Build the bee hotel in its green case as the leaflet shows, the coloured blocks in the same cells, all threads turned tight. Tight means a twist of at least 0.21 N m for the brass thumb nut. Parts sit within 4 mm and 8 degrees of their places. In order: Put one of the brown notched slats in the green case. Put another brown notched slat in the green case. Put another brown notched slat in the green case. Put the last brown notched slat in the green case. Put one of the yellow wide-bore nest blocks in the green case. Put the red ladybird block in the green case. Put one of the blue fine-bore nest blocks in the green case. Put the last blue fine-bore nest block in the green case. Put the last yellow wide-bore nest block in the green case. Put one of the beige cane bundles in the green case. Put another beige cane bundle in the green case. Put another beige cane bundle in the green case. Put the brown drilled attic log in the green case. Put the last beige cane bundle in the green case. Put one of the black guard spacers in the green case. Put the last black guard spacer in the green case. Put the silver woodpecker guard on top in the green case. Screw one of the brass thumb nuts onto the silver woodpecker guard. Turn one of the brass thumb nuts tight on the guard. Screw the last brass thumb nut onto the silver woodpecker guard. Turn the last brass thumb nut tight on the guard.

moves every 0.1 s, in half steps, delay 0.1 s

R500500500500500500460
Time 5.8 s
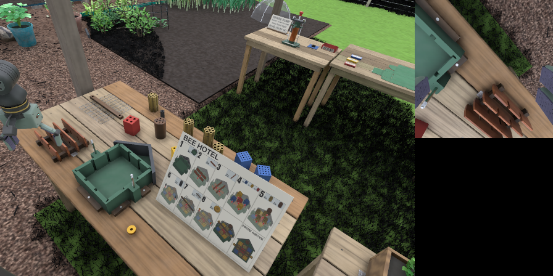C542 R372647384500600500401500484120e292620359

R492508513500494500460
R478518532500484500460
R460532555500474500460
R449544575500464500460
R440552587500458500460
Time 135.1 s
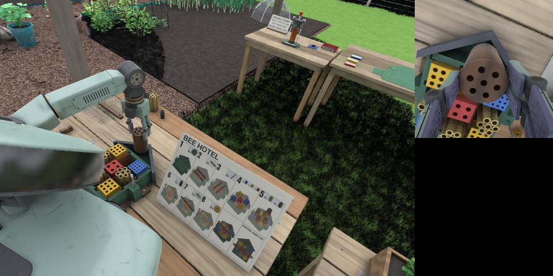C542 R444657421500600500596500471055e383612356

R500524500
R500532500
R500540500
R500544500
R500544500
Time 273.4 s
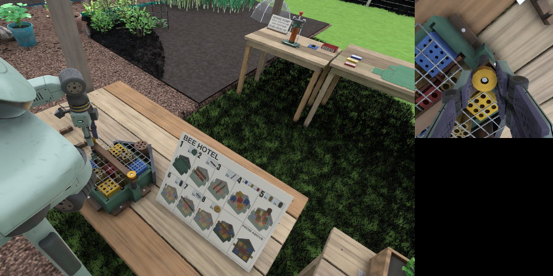C542 R399664414500600500486500599028e328618360

R497500500500614500500e493524510
R497500500500616500500e497510503
R497500500500616500500e501496496
R499500501500612500500e498498496
R499500501500614500500e499504501
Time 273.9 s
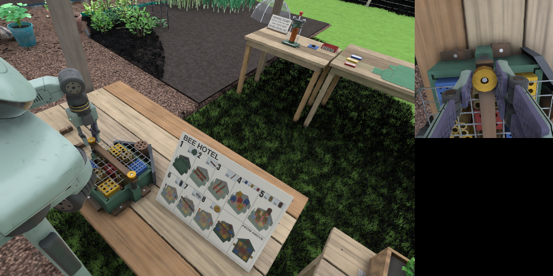C542 R399664414500600500575500566028e327622362

R497500503500616500500e499504501
R497500503500616500500e500498497
R497500503500614500500e500500500
R497500503501612501500e499504501
R497500503501612501500e500500500
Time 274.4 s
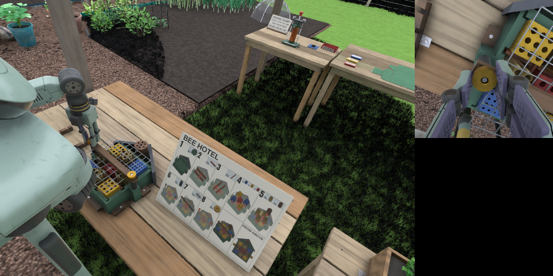C542 R399664414500600500592500461028e327623362

R497500503501614501500e500496497
R497500503500616500500e500498500
R496500502501614501500e500504503
R496502502501618501500e501500501
R499502504501618501500e501494499
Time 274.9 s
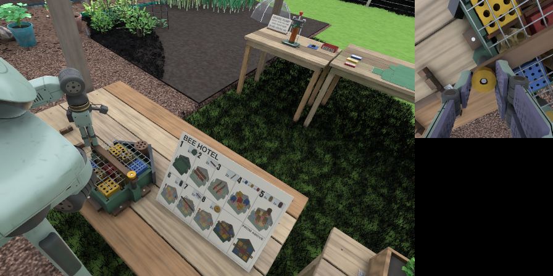C542 R399664414501600500527500404028e327623362

R500500503501616501500e503494500
R499500504501614501500e500500503
R499500504501614501500e500500503
R501500501500618500500e500498500
R501500501501614501490e500498500
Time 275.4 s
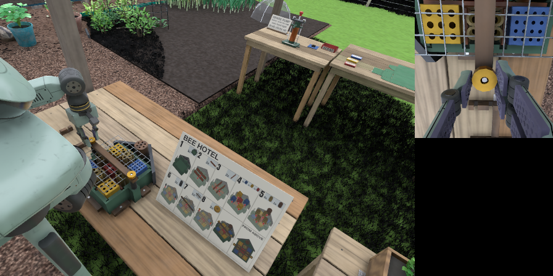C542 R399664414500600500431500427028e327622363

R500500503503618500500e499506501
R502500504501618499504e500500500
R503502500500618500500e497506503
R501500499501616501500e497512509
R500500500500614500500e495538526
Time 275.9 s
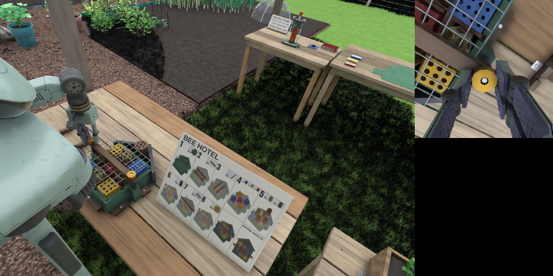C542 R399664414500600500404500529028e327624363

R501500501500582497500
R503502500
R501500499500508500500
hold
R501500499500500500510
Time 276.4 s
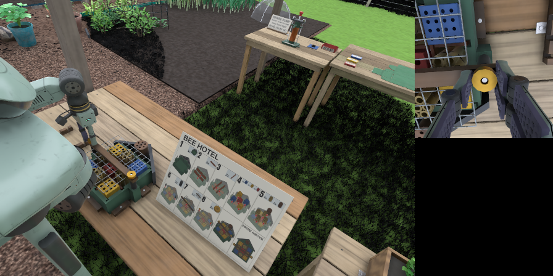C542 R399664414500600500428500569028e326629367

R501500499500500500509
hold
hold
R499500501500496500500
R499500501500464500500e504474484
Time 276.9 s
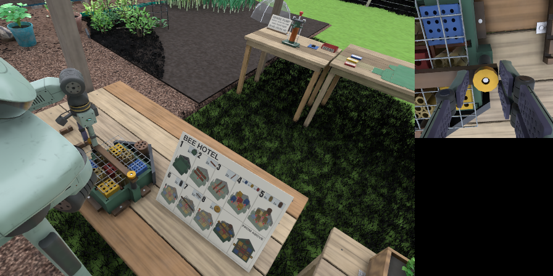C542 R399664414500600500428500569037e326629367

R500500503500422500500
R500500503500396500500e512430456
R500500503500386500500e512442464
R499500501500388500500e507474484
R500500500500386500500e500498497
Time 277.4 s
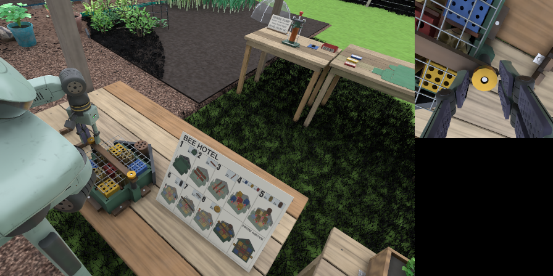C542 R399664414500600500400500500037e328617360

R499500501501388499500e499504499
R499500501501386499500e499504499
R499500501499386499500e500500500
R500500500499386499500e497510506
R500500500500390500500e497510506
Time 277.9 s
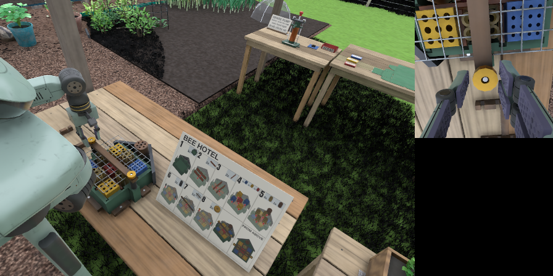C542 R399665415500600500446500416037e328618360

R499500499500388500500e497510503
R499500499500388500500e499504501
R499500499500388500500e499502499
R499500499500386500500e499502499
R499500499500388500500e499504499
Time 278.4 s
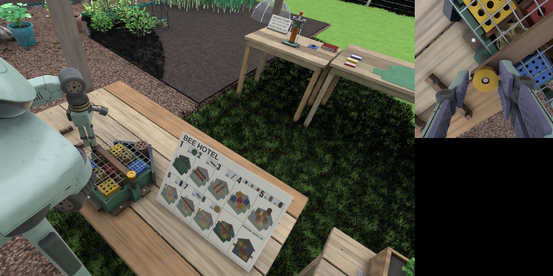C542 R398664415500600500532500405037e328619360

R499500499500386500500e500502500
R499500499500388500500e500502500
R501500499500386500500e499502501
R501500499500388500500e499502501
R501500499500386500500e500498500
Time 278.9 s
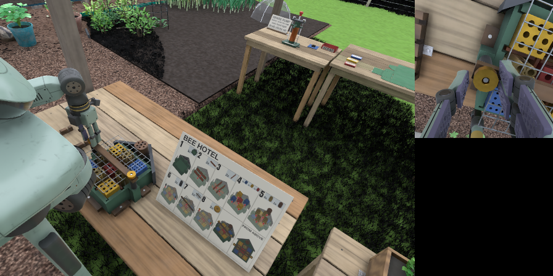C542 R398665414500600500599500487037e328619360

R501500499500392500500e499502501
R500500500500422500500e497506503
R500500500500466500500
hold
hold
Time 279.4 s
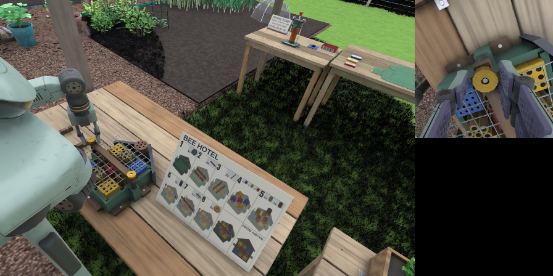C542 R398665414500600500587500548037e327620360

R500500500500502500485
hold
hold
hold
hold
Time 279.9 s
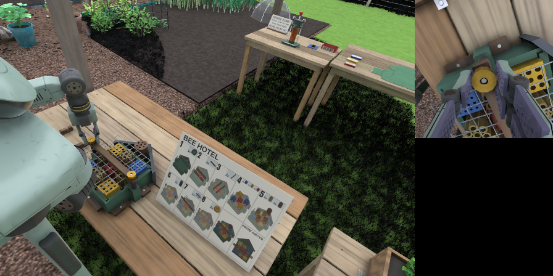C542 R399665414500600500588500548028e328620361

hold
R499500499500502500493
R499500499499532499504
R500500497499572499500e497516509
R500500500500498500500e501496499
Re503490494
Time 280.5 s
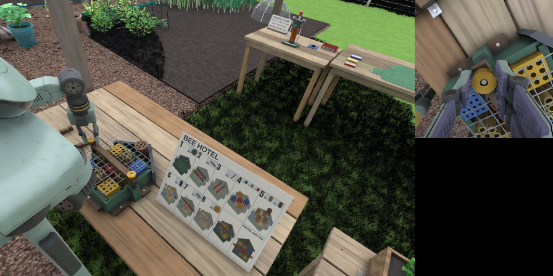C542 R399665414501600500596499527028e327622362

hold
hold
hold
R500498500500500500490
hold
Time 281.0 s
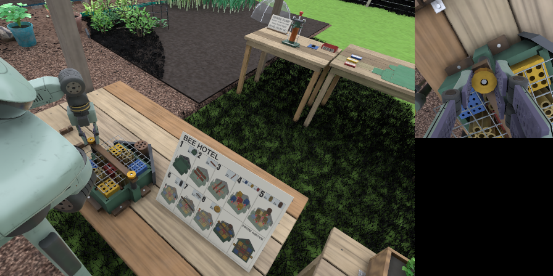C542 R399665414500600500590500543027e327621361

hold
R500498500500508500500
R500498500500522500500
R500498500500530500500
R500498500499534501500e499506510
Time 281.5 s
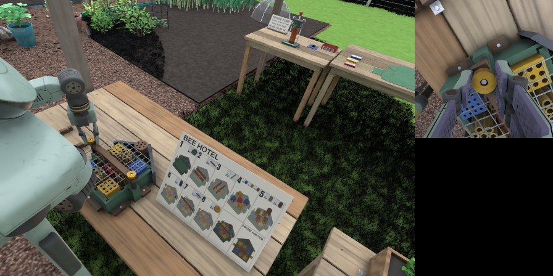C542 R398665415500600500594499535027e327623362

R501498499500528500500e501496501
hold
R500500500500498500500e500502503
hold
hold
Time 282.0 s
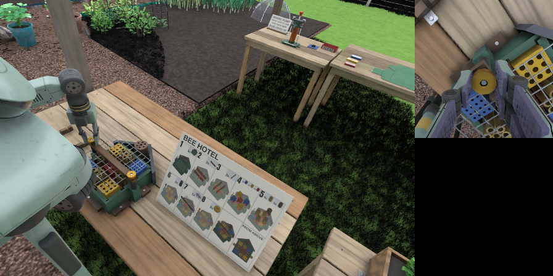C542 R399665415500600500597500524027e327623362

hold
hold
R500500500500500500533
hold
hold
hold
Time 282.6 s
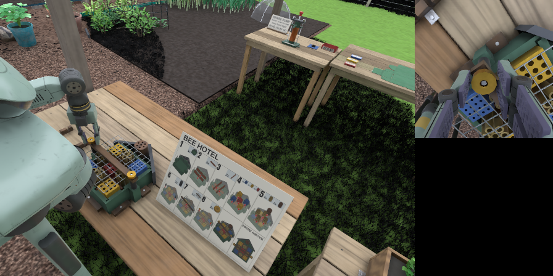C542 R399665415500600500597500525036e327623363

hold
hold
hold
hold
R500492500
R500466497
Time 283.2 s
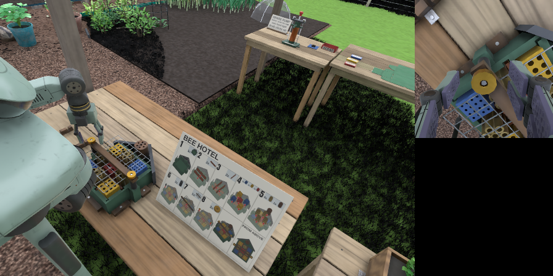C542 R399665415500600500597500525060e327623363

R500438494
R497414483
R495410473497500500500
R495424465
R497454469e500498494
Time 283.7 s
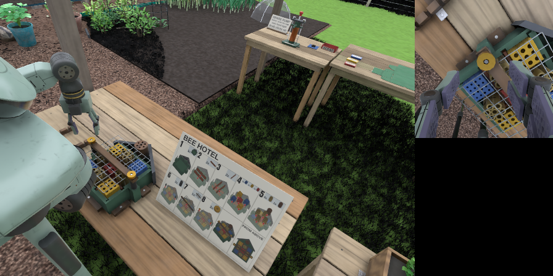C542 R398648411500600500597500525060e329616360

R497480480e497510503
Re499506504
R500500500
hold
hold
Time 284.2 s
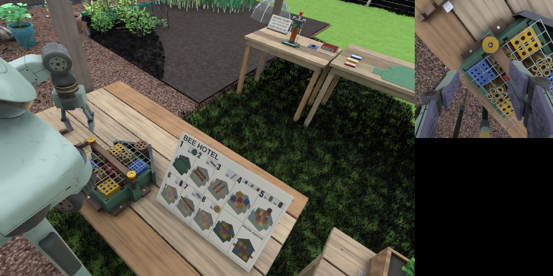C542 R397642407500600499597500525060e329616360

R500500500
hold
hold
hold
hold
